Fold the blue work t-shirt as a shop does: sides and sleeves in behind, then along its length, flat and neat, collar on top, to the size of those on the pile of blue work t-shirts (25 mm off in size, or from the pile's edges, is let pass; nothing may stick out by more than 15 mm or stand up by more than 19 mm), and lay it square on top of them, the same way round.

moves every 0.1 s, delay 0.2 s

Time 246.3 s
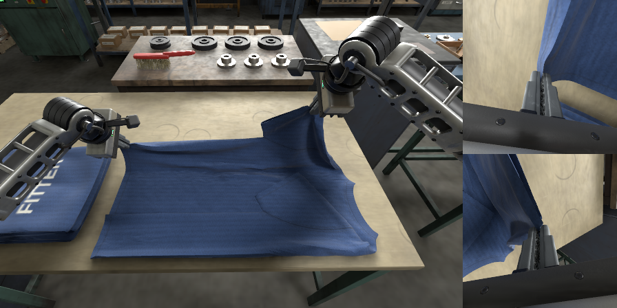C548 R550582361501588547501453588003e598559288 L424613362501587550499550413003e397577268 E500549

hold
hold
hold
hold
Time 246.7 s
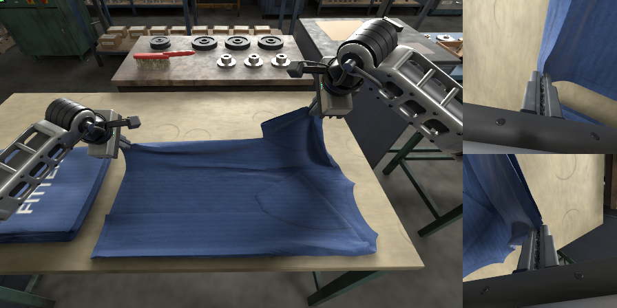C548 R550583362501588547501453588003e598559288 L424613362501586550499550414003e397577269 E500549

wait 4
R499504504 L500501501499500500500
R499509509501500500500 L500503503498500500500
R499513512502500500500 L500504504498500500500
R499515514 L500504504498500500500
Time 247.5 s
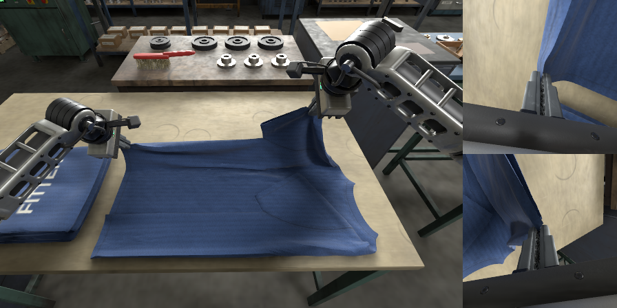C548 R549584363501588547501453588003e597560288 L424613363501587549499549413003e397577269 E500549

R499516515502500500500 L501505505497500500500
R499517517503500500500 L501507507497500500500
R499519518503500500500 L500508508497500500500
R499519519503500500500 L500509508496500500500
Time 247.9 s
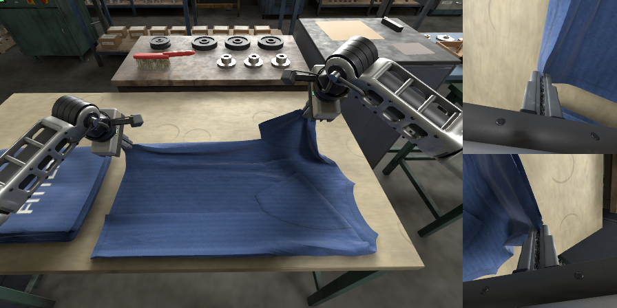C548 R549591369501587550501450587003e595561289 L425616365501589546499546411003e399577272 E500549

R498520520503500500500 L500509509495500500500
R499521521503500500500 L500511511495500501500
R499521521504500500500 L500513513494500501500
R500520520505500500500 L501515515492500500500
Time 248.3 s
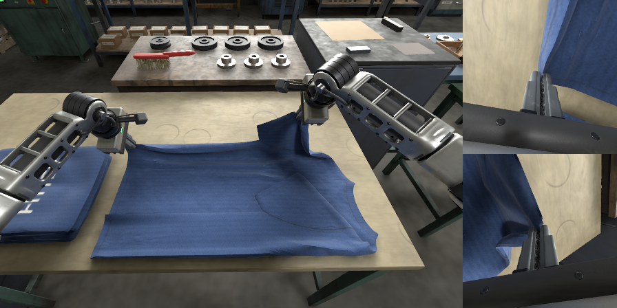C548 R548600378501585553501447585003e590564291 L425620369501592540499540408003e403576277 E500549

R500520519505500500500 L501515516492500500500
R499519519504500500500 L501515516492500500500
R499518519504500500500 L500513513492499500500
R500518519504500500500 L500510510493500500500
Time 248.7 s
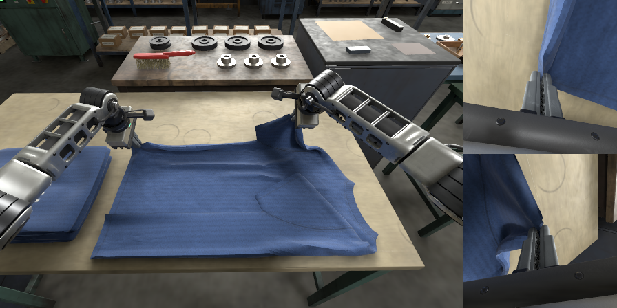C548 R548609387501581558501442581003e585566292 L425627375501596529498529404003e411573287 E500549

R500517517505500500500 L500507506494500500500
R499515516506500500500 L500504504496500500500
R500514515506500500500 L499503503497500501500
R500513514505500500500 L499502502497500501500
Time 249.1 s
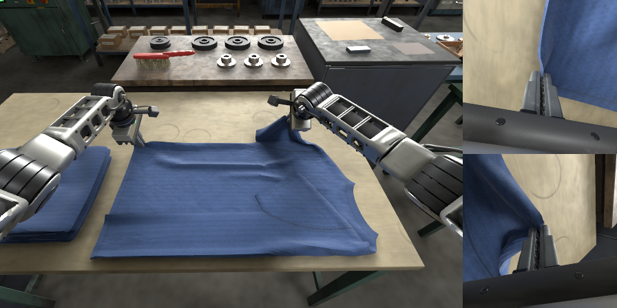C548 R548617395501577564501436577003e578567295 L425631379501598519499519402003e421566297 E500549

R499511512504500500500 L500501502497500500500
R500508509503500500500 L500501501497500500500
R500504505502500500500
R500501502
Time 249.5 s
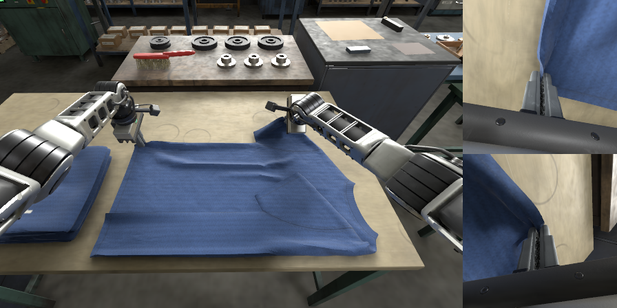C548 R548622401501573569501431573003e572568296 L425631380501599515499515401003e427560301 E500549

hold
hold
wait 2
R500496496
R500492491499500500500 L500500500501500500500
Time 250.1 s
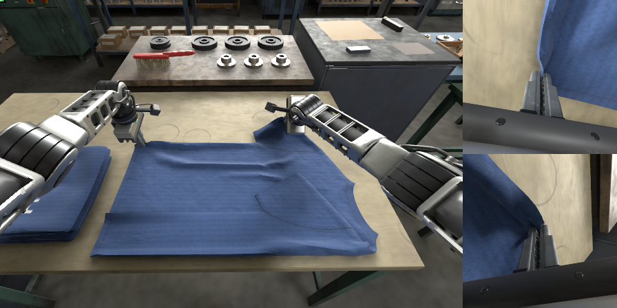C548 R548623402501572569501431572003e570568297 L425631380500599514498514401003e429558303 E500549

R501490488498500500500
R500489487497500500500 L500500499501500500500
R500489486497500500500
R500488486497500500500 L499500500501500500500
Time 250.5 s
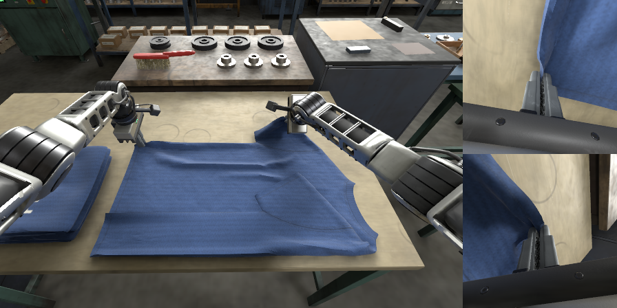C548 R548620399501573568501432573003e575568295 L425631380500599515499515401003e428560302 E500549

R501487485497500500500e512501494 L499499500502500500500
R500486484497500500500e511501494 L500500499
R500485483496500500500e512499495 L500500499501500500500
R501484483496500500500 L500499499501500500500
